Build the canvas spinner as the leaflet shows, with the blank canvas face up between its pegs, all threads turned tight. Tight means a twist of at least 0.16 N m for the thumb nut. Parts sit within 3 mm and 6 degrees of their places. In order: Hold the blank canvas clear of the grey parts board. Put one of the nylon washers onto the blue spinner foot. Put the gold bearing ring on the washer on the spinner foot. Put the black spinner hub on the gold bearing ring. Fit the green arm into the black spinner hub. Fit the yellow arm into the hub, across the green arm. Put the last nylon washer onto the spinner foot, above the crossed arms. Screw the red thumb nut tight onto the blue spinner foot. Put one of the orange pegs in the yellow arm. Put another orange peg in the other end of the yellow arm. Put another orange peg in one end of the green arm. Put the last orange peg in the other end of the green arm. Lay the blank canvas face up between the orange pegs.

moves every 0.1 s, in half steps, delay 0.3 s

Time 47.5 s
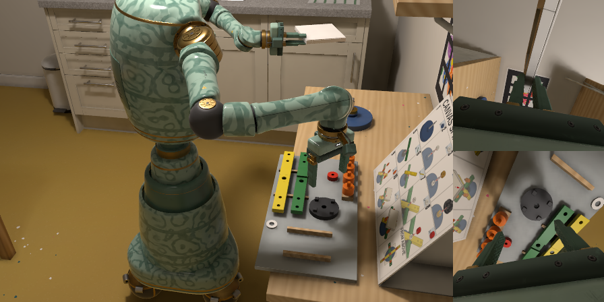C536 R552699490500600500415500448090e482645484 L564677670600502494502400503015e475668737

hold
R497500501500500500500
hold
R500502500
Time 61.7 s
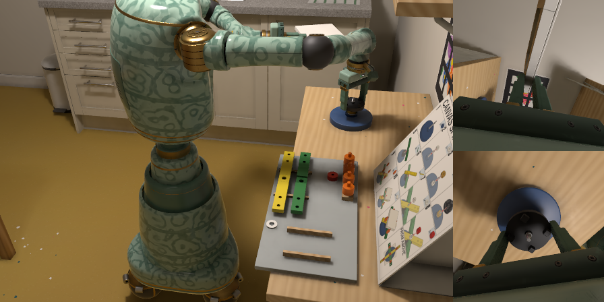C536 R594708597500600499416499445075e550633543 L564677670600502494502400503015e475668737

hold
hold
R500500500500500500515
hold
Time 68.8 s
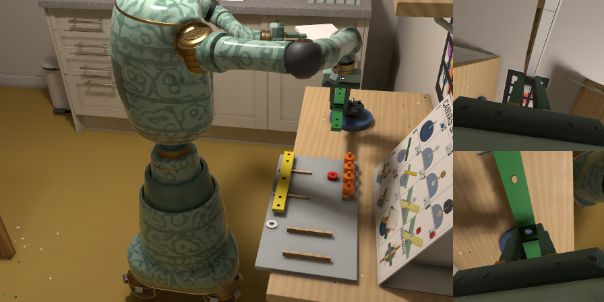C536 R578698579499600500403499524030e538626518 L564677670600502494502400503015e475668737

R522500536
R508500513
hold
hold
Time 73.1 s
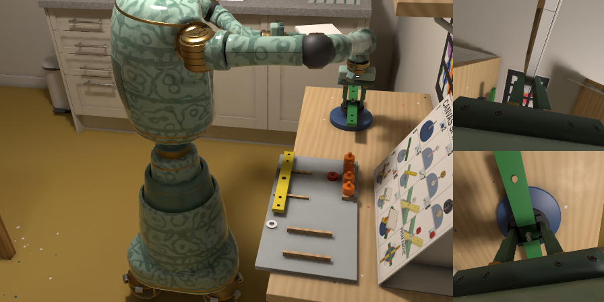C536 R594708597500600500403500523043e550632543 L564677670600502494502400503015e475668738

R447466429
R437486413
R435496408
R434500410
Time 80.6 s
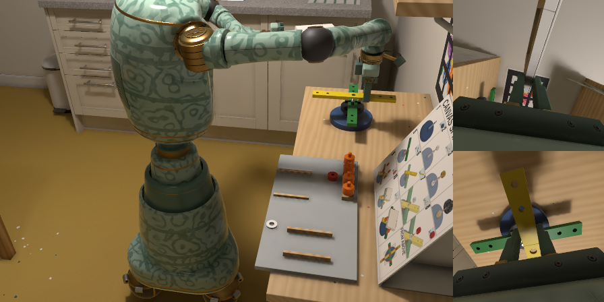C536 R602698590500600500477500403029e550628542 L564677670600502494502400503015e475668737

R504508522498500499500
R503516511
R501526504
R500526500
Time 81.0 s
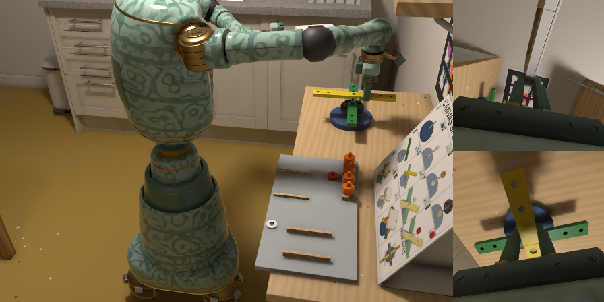C536 R603698593500600500477500403029e550628546 L564677670600502494502400503015e475668737

R498520499
R498514499
R498512499
hold
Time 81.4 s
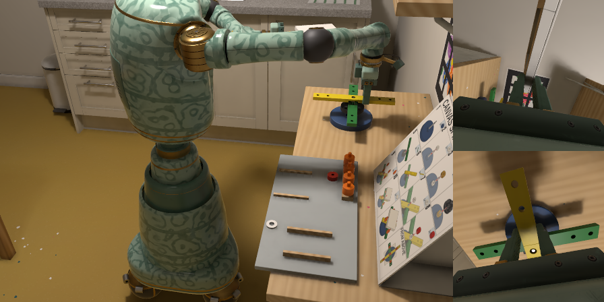C536 R603703595500600499477499403029e551631548 L564677670600502494502400503015e475668737

hold
hold
hold
R500500500
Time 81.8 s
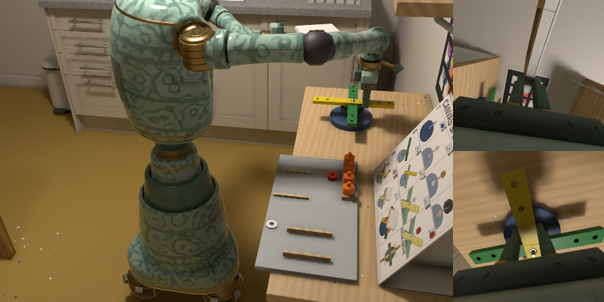C536 R603706595500600499477499403029e551633549 L564677670600502494502400503015e475668737

R500502500
R500504500
hold
R498502499
R498504499
R498506499
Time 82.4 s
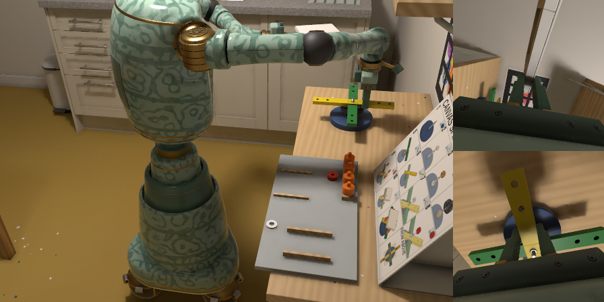C536 R603707595500600499477499403029e551633549 L564677670600502494502400503015e475668737

R500504500
hold
hold
R500500500500502500513
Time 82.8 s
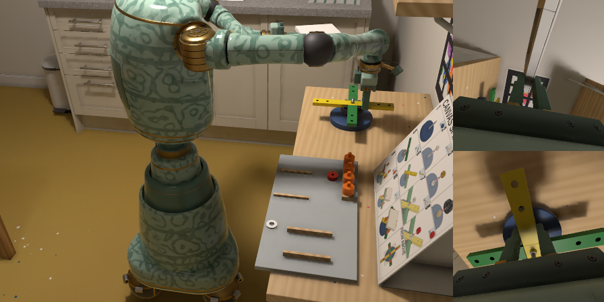C536 R603708595500600499477499403029e551634549 L564677670600502494502400503015e475668737

hold
hold
hold
hold
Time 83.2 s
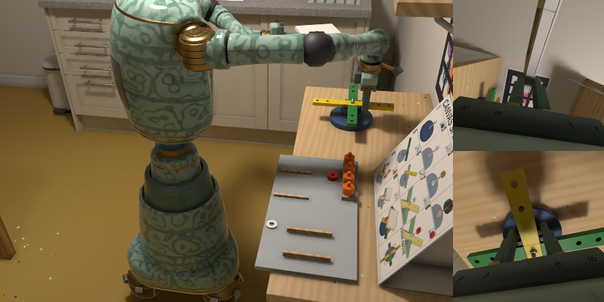C536 R603708595500600499476499403043e551634549 L564677670600502494502400503015e475668737

hold
R495466494
R488436484500500500496
R468438456500510500500
R447464429500522500500
R435486412500526500500
R433496407499528502500
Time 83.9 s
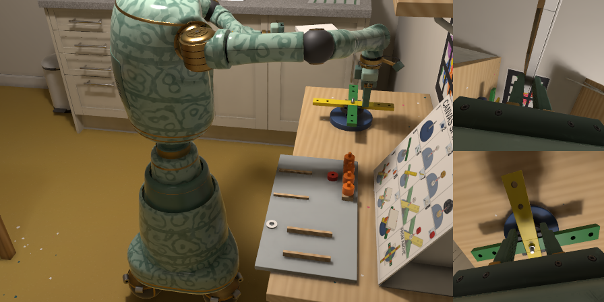C536 R603702594500600499476499403042e551630546 L564677670600502494502400503015e475668737

R433500407499528502500
R433500406499528502500
R431502405499526502500
R431502405499526502500
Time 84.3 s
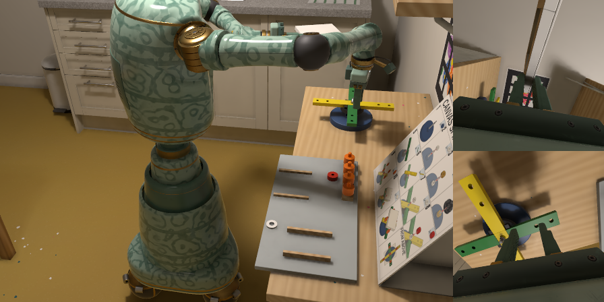C536 R592697580501600500463500407038e543626526 L564677670600502494502400503015e475668737

R431500407499526502500
R433500407499526502500
R433500407499526502500
R431502405499528502500
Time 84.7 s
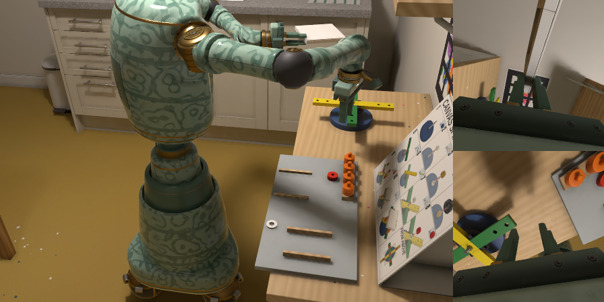C536 R577697559500600500443500418038e529628506 L564677670600502494502400503015e475668737

R431502405500528500500
R431502405498526499500
R433500407497526501500e396550471
R433500407499526502500
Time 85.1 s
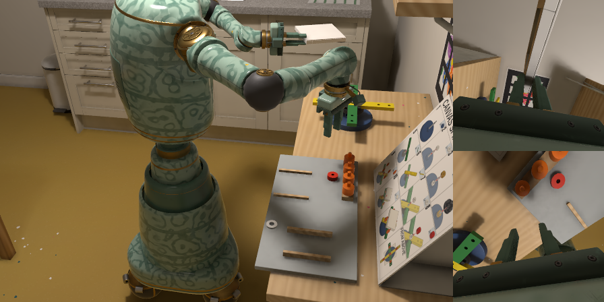C536 R563697540500600500429500430038e510634492 L564677670600502494502400503015e475668737

R435502408499526502500
R431502405499528502500
R431500405499528502500e403518501
R431500405497526501500e403518507
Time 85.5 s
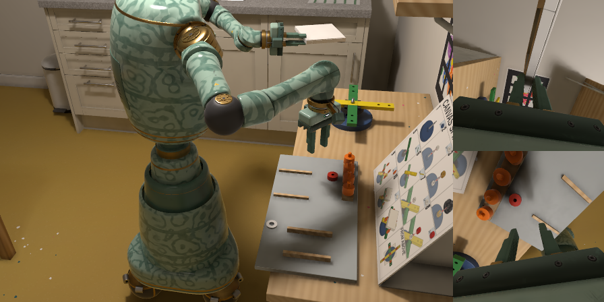C536 R550697521500600501417501444038e487644485 L564678670600502494502400503015e475668737

R433500406497526501500
R431500405499528502500
R431502405499528502500e428500515
R435506408498526499500
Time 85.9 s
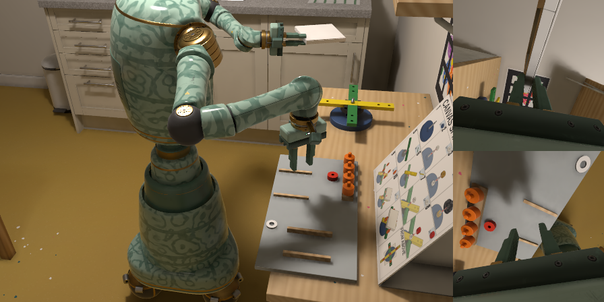C536 R536697502500600501408500461038e467649485 L564678670600502494503400503015e475668738

R442526419498524499500e447496517
R449548429499522502500e460494513
R466560454499514502500e479500508
R484560476e492506504
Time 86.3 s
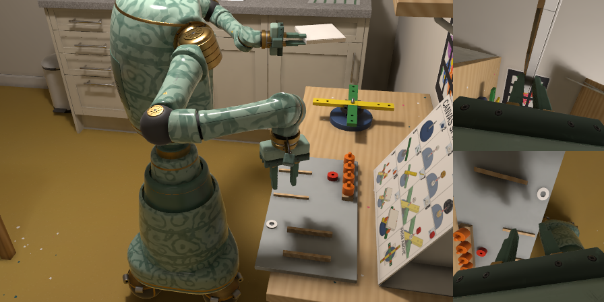C536 R524697485500600501403500477038e451650488 L564678670600502494502400503015e475668737

R496538492e497502501
R498514499e500500500
hold
hold
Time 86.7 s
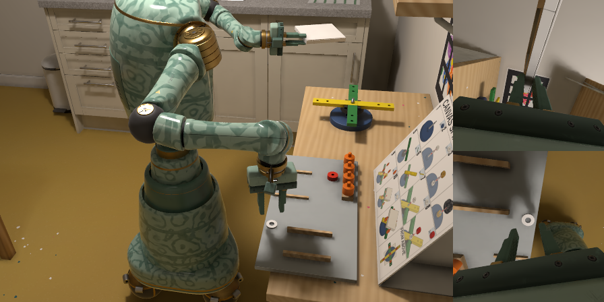C536 R515709473500600501401500489038e446650490 L564677670600502494502400503015e475668737

R501516498
R503532497
R503538499
R500532500
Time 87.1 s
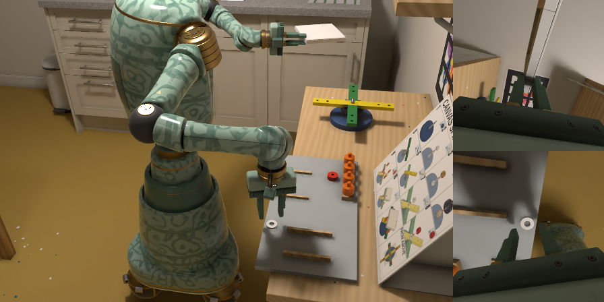C536 R515711473500600500401500489038e446650490 L564677670600502494502400503015e475668737

R500518500
hold
hold
R498498499498500499478
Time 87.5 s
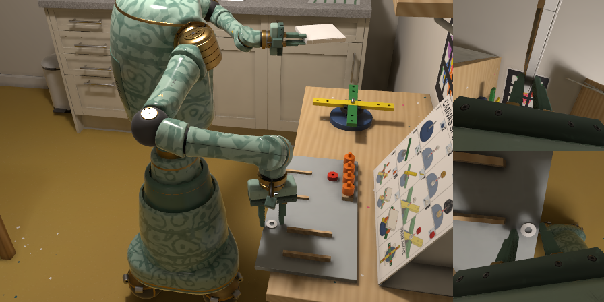C536 R516718473500600500401500489038e447652490 L564677670600502494502400503015e475668737

hold
R500500500500500500500
R500500500
hold
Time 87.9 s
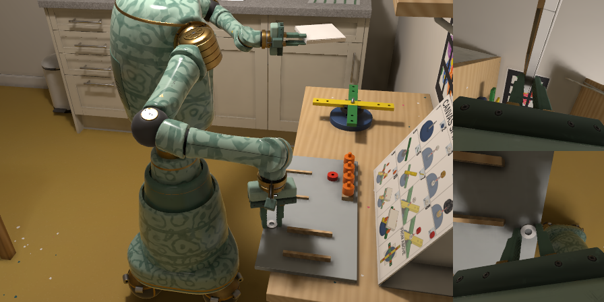C536 R515718472500600500401500489026e447652490 L564677670600502494502400503015e475668737

hold
R499472502
R501442504
R510416516e500464494
R519410531e507464492
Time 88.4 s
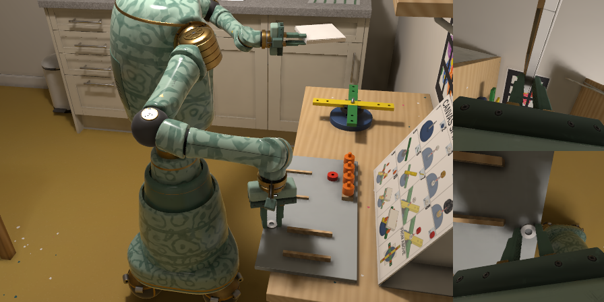C536 R516718472500600500401500489026e447652490 L564677670600502494502400503015e475668737

R536430558502502501500e527478488
R550458581502504501500e545494485
R560482595500504500500e560506483
R564492598500504500500e566510483
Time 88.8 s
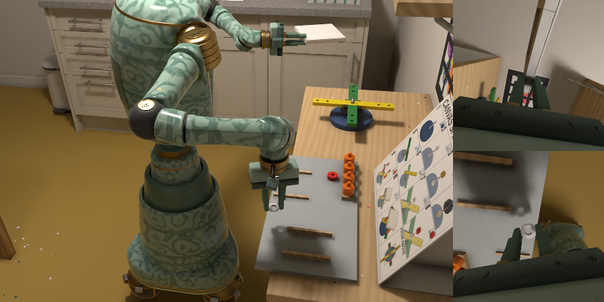C536 R518703475500600499401500489026e447645489 L564677670600502494502400503015e475668737

R564498598500504500500e579510483
R564498598502504501500e588504488
R564498598502504501500e593498492
R561500599503504499500e597496499
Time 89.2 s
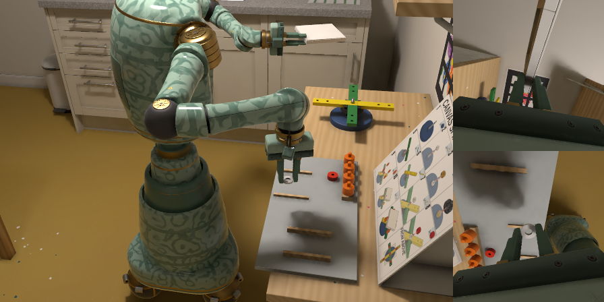C536 R528698491500600499400500492026e458645485 L564677670600502494502400503015e475668737

R562498597501504498500e603490505
R562498597501504498500
R564500598500504500500
R565498598503504499500
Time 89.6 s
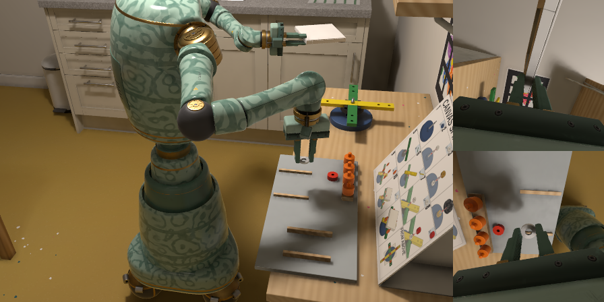C536 R542698514499600500400499495026e477645484 L564677670600502494502400503015e475668737

R565498600503504499500
R562498597503504499500
R563498600501504498500
R565498600501504498500
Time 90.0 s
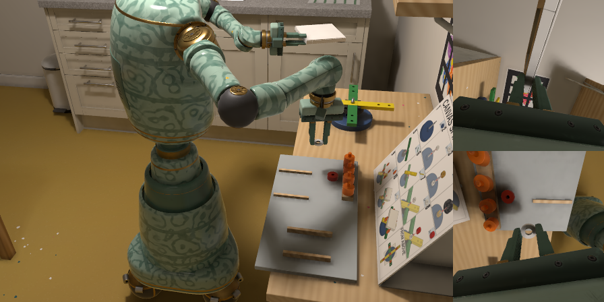C536 R555698534499600499400499498026e501638488 L564677670600502494502400503015e475668737

R565500600503504499500e593468578
R565500600503504499500e585476583
R565498598503504499500
R565498600501504498500
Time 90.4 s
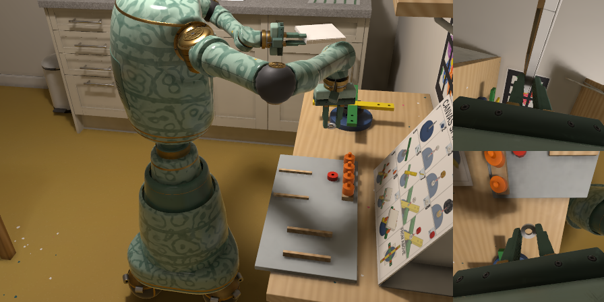C536 R568698554500600499400500501026e523631500 L564677670600502494502400503015e475668737

R564498598501504498500
R558498594503504499500
R552498581503504499500
R543498564
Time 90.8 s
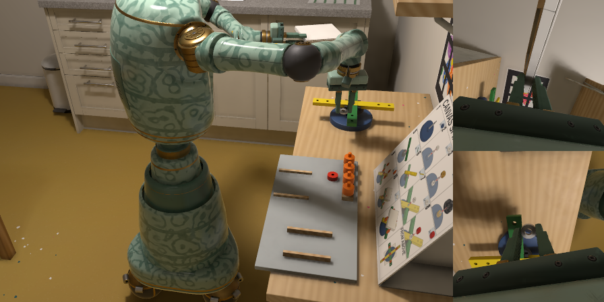C536 R581698574499600499400499504026e539627519 L564677670600502494502400503015e475668737

R527498536
R509500511
hold
hold
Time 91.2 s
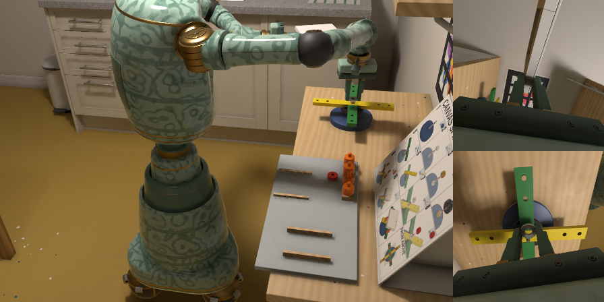C536 R592698591499600500400499506026e548627537 L564677670600502494502400503015e475668737

R501504517
R501510530
R500516525498500499500
R499516508
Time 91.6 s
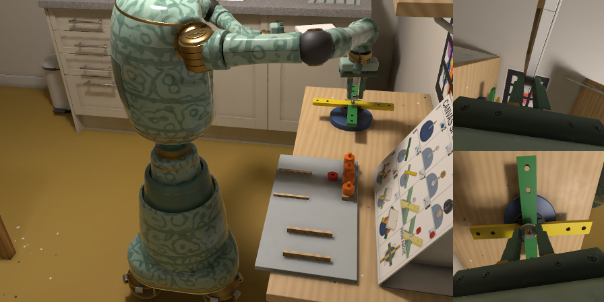C536 R593698593500600500400500506026e549628538 L564677670600502494502400503015e475668737

R498518499
R499518497
R500516500
R500512500
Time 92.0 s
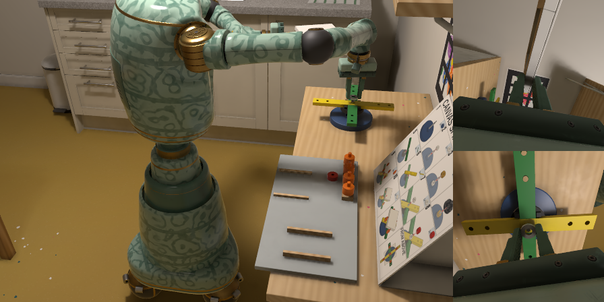C536 R594701597500600499400500506026e550629543 L564678670600502494502400503015e475668738

hold
hold
hold
R498500499500502500512
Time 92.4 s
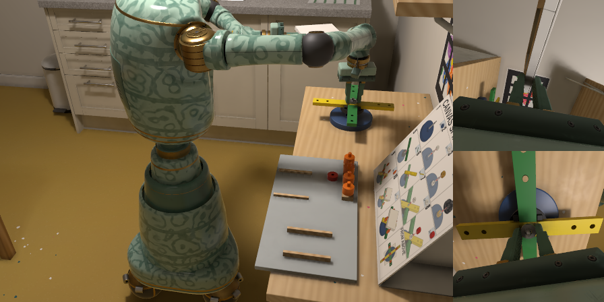C536 R594704597500600499400500506026e550631543 L564677670600502494502400503015e475668738

hold
hold
hold
hold
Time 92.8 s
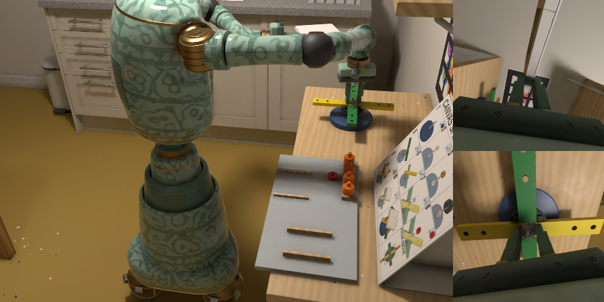C536 R594705597500600499400500507038e550631543 L564677670600502494502400503015e475668738

hold
R494474486500496500504
R487452467500492500500
R477456440501482498500
R467478418500470500500
R464492403500464500500
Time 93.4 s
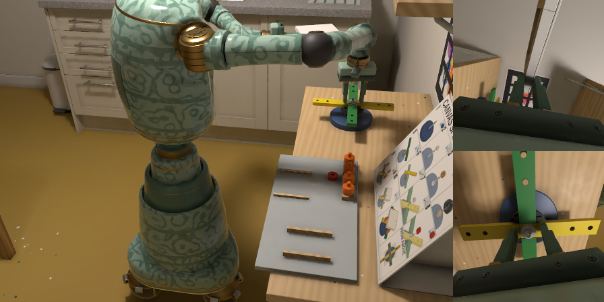C536 R593702595500600499400500505042e550631541 L564678670600502494502400503015e475668738

R461496398499464502500
R458500394499464502500
R458500392499462502500
R458500392500462500500
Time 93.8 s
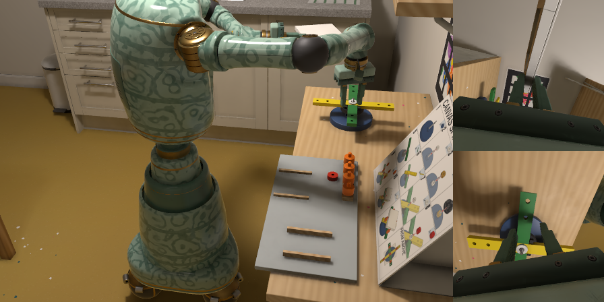C536 R587697578501600500401501485042e543626526 L564677670600502494502400503015e475668738

R458500392500464500500
R458500392498464499500
R458500392497464501500
R458500392499464502500
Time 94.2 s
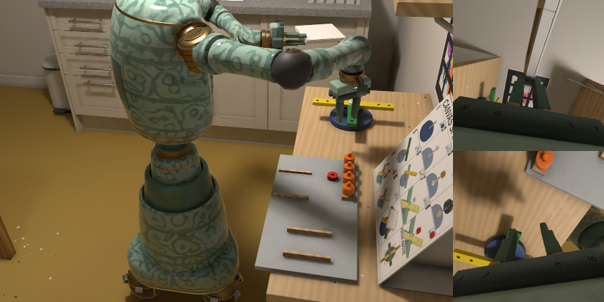C536 R578697556501600501409501459042e530627508 L564677670600502494502400503015e475668738

R458502392499464502500
R460506399497462501500
R466512409497464501500
R476528431498476499500
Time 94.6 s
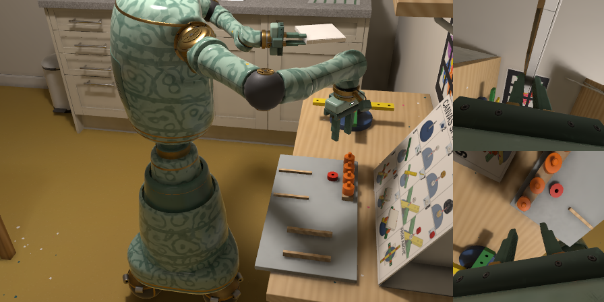C536 R570697534500600501422501437042e513633494 L564677670600502494502400503015e475668738

R483540455500488500500
R490530478
hold
hold
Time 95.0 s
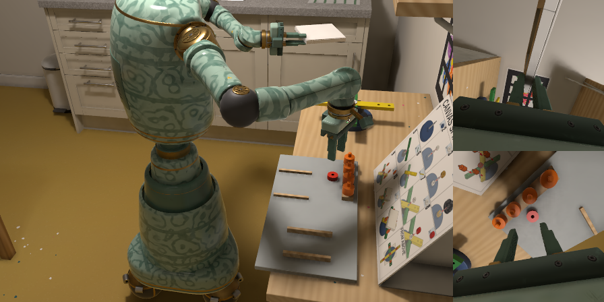C536 R563701518500600501437501423042e499640487 L564677670600502494502400503015e475668738

hold
R501498498
R501502498
R499520502
R499538504497500501500
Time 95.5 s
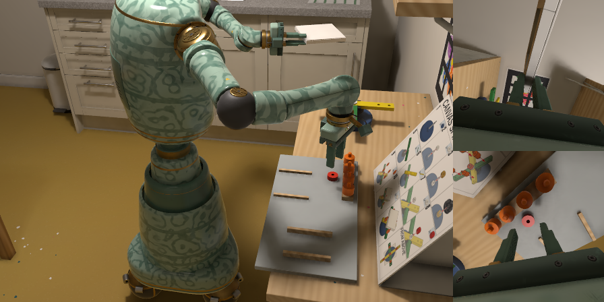C536 R563704516500600501437500422042e497641487 L564677670600502494502400503015e475668738

R499548504
R499550504
R497546501
R497538501
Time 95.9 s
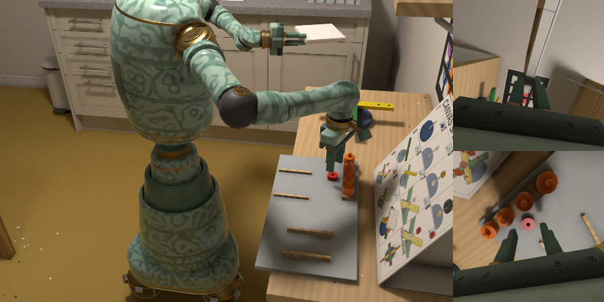C536 R563709517499600499437499422042e498640487 L564677670600502494502400503015e475668737

R500522500
R500506500
hold
R498498499500500500476
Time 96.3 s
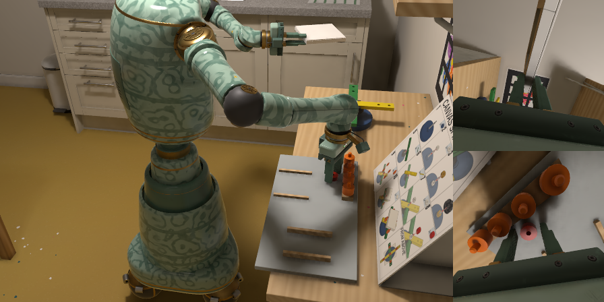C536 R563718517499600499438499422042e501640488 L564677670600502494502400503015e475668737

hold
hold
hold
hold
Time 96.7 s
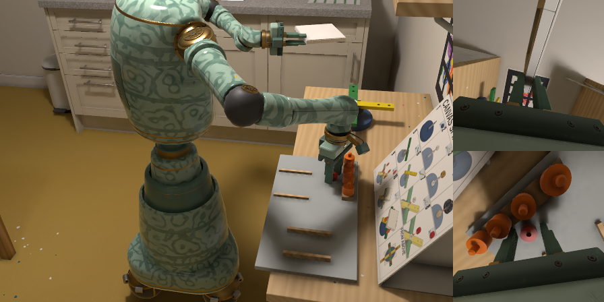C536 R563719517499600499437499422030e501640488 L564677670600502494502400503015e475668738

hold
R499474502
R499446504
R505422512
R511414526
R522426551500494500500
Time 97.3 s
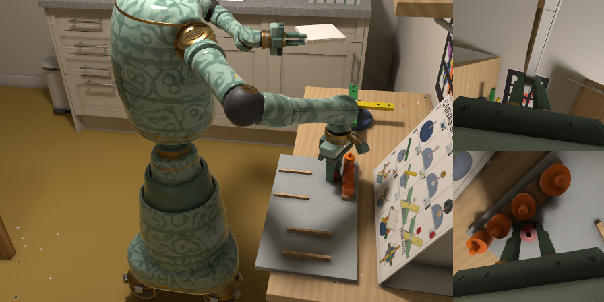C536 R563717517499600499438499422029e501640488 L564677670600502494502400503015e475668738

R533448575500488500500
R541472590500486500500
R543490597500486500500
R543498597502488501500
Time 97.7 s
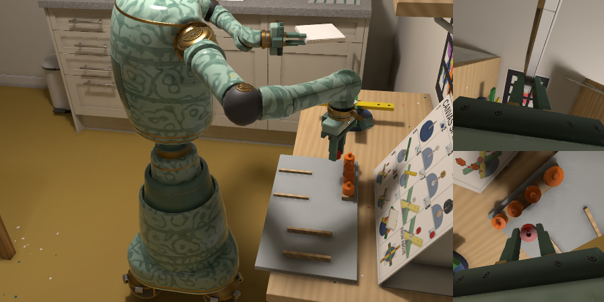C536 R565701523500600500439499421029e502638488 L564677670600502494502400503015e475668737

R545500598503488499500
R544500600503488499500
R544500600501488498500
R544498600501488498500
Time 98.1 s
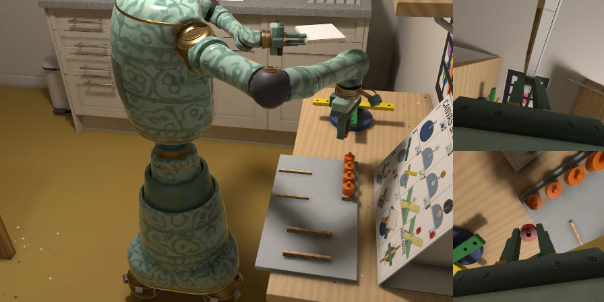C536 R574698542499600499446499416029e519632497 L564677670600502494502400503015e475668737

R544498600501486498500
R545500598503486499500
R543500597503488499500
R541498595501488498500
